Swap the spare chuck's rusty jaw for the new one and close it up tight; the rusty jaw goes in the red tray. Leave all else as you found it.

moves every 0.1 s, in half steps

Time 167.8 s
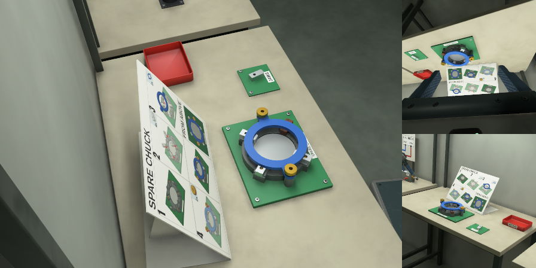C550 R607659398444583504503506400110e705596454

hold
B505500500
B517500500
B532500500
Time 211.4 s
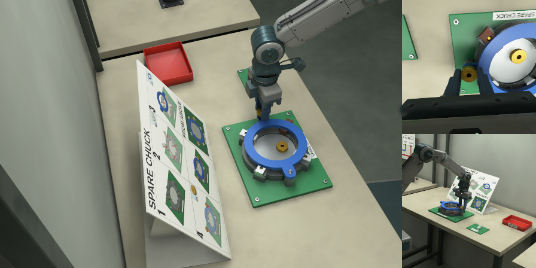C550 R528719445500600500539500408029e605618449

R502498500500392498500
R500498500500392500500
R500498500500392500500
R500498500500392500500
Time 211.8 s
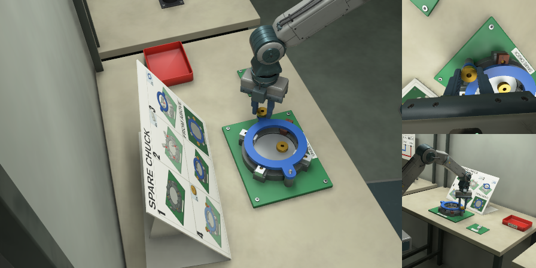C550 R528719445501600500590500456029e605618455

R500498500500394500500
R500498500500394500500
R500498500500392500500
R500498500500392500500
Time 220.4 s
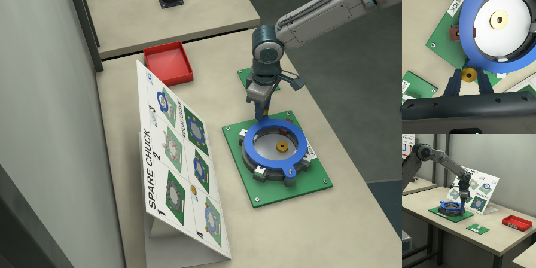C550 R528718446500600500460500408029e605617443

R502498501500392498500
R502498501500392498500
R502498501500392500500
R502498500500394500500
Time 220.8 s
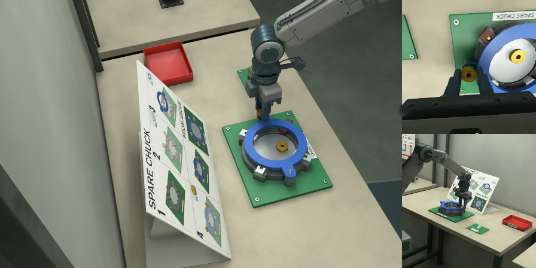C550 R528718445500600500540500408029e605617449

R502498500502394500500
R500498502502392500500
R500498502500392500500
R500498502500394500500
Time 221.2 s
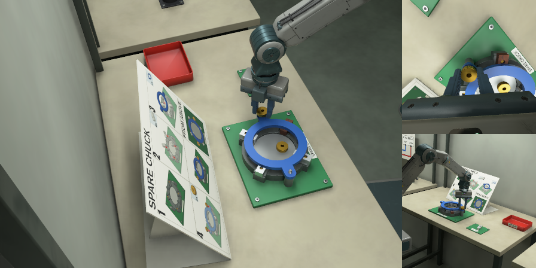C550 R528718445500600500590500456029e605618456

R500498502500394500500
R500498502500392500500
R500498500500392500500
R500498500500392500500
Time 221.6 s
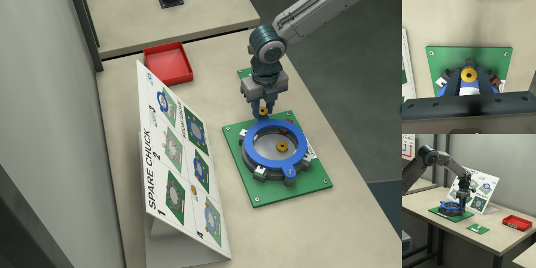C550 R528718445500600500593500536029e605619462

R500498502502392500500
R500498502502394500500
R500498502500394498500
R500498502500392498500
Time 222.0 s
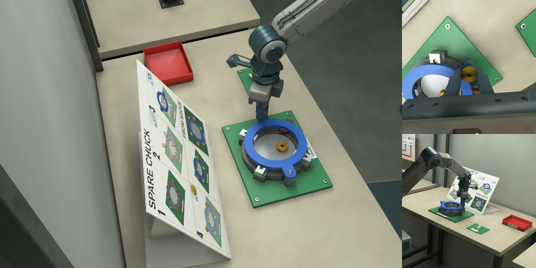C550 R528718445501600500529500596029e604622469

R500498502500416500500
R500498502500460500500
hold
hold
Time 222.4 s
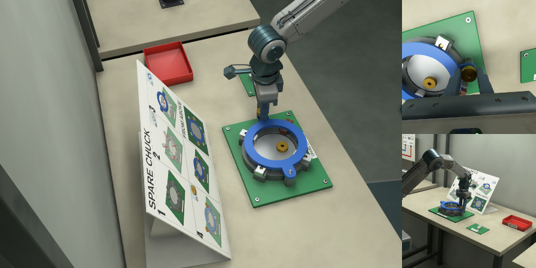C550 R528718445501600500490500600029e604623472

R500498500500502500510
R500498500500502500509
hold
hold
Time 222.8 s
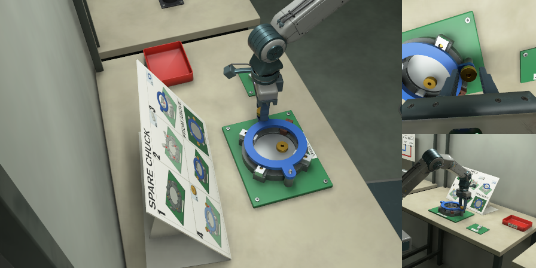C550 R528718446501600500491500600039e604623472

R502502500500508500500
R502502500500546500500
R500500500500586500500
R500498500500604500500
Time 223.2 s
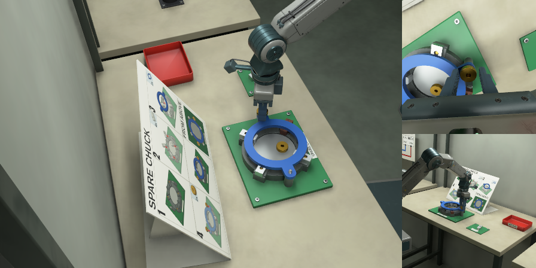C550 R528718446501600500525500597038e604622469

R500500500500606500500
R500500500502606500500
R500500500502608500500
R500500500500608502500
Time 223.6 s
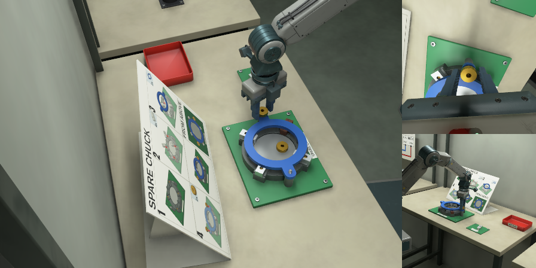C550 R528718445501600500587499549038e604620462

R500498500500606502500
R500498500500606500500
R500500500500608500500
R500500500500608500500
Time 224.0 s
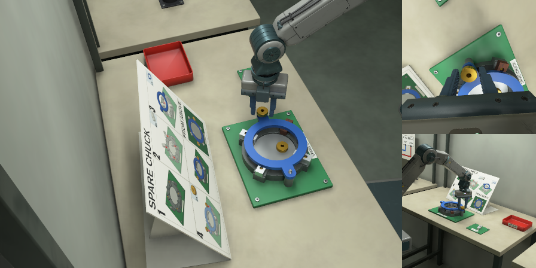C550 R528718445500600500598500480038e605618456

R500500500500606500500
R500500500500606500500
R500500500500608500500
R500500500500608500500
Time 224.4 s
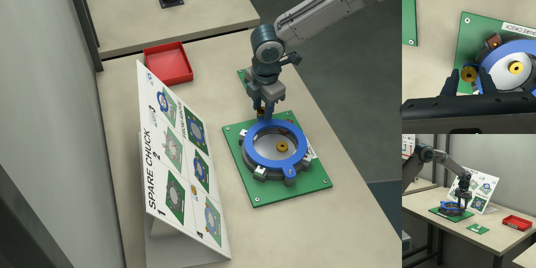C550 R528718446501600500543500410038e605617449

R500500500500606500500
R500500500500606500500
R500500500500608500500
R500500500500608500500
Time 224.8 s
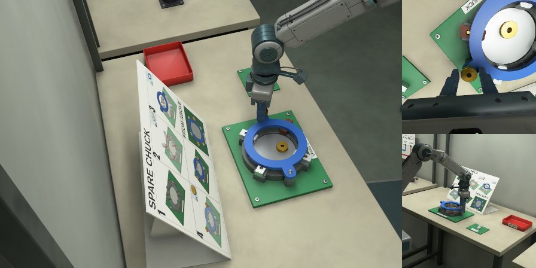C550 R528718446501600500464500407038e605618443

R500500500500606500500
R502500500500606500500
R500500500500608500500
R500500500500608500500
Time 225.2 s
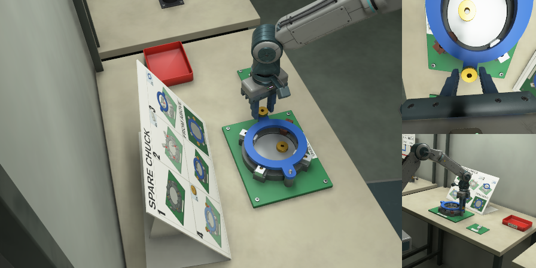C550 R528718446501600500407501462038e605618437

R500500500500606500500
R502500500500606500500
R500500500500608500500
R500500500500608500500
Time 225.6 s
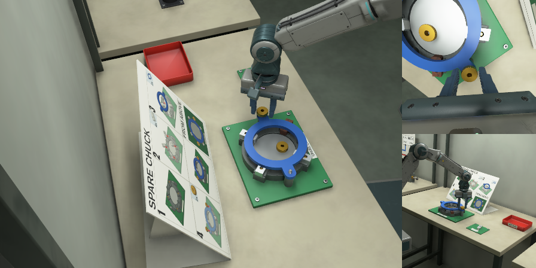C550 R528718446501600500405501532038e605620431

R500500500500606500500
R500500500502606500500
R500500500502608500500
R500500500500608502500
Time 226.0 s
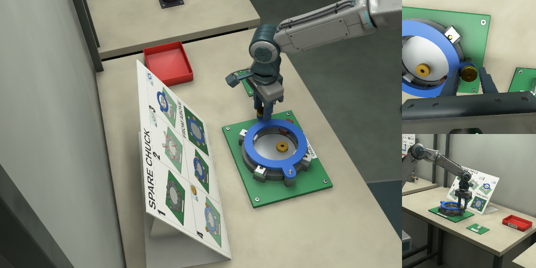C550 R528718446501600500458500591038e604622424

R500500500500600502500
R500500500500562500500
hold
hold
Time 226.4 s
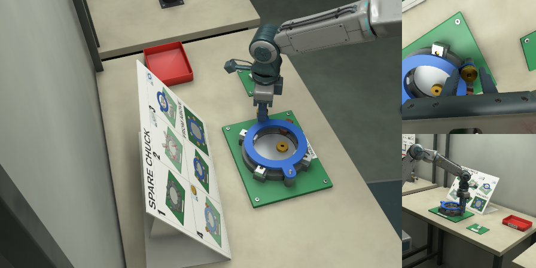C550 R528718446500600500515500599038e604624419

hold
R500500500500500500462
hold
hold
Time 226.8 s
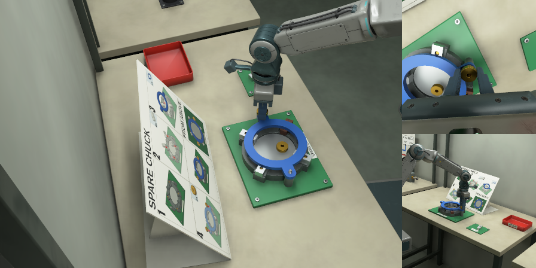C550 R528718446500600500515500599029e604624419

hold
R500500500500492500500
R500500500500454500500
R500500500500414500500
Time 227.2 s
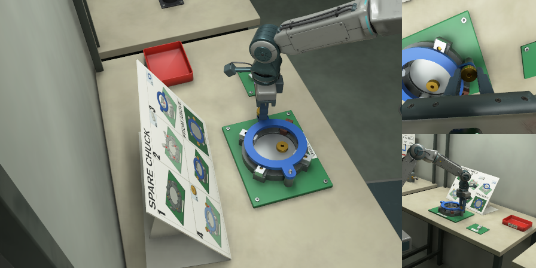C550 R528718446500600500491500600029e604623421

R500500500500396500500
R500500500500394500500
R500500500500394500500
R500500500500392500500
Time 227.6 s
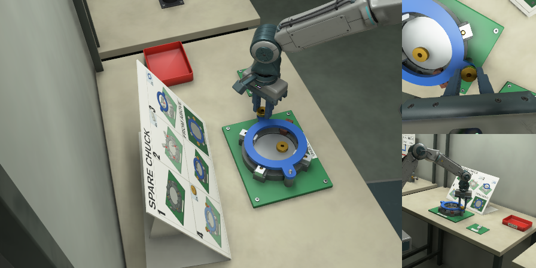C550 R528718446500600500422500563029e605620428

R500500500500392500500
R500500500500392500500
R500500500500392500500
R502500500500394500500
